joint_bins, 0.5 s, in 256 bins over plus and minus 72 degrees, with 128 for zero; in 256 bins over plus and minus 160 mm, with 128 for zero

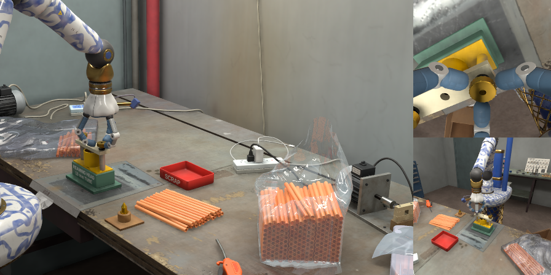R joints -39 29 -25 105 15 50 154, 483 152 124, 0 0 -100, -84 -54 0, 30, tips 0 -23 132, 20 11 132, -20 11 132. Torso joints 479. Base. Camera -387 -1312 718, 61 72 -32, 77 -64 2

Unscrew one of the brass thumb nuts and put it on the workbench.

132 127 134 128 124 127 107 38 128 130 128 123 125 128 130 127 128 128 128 128 128
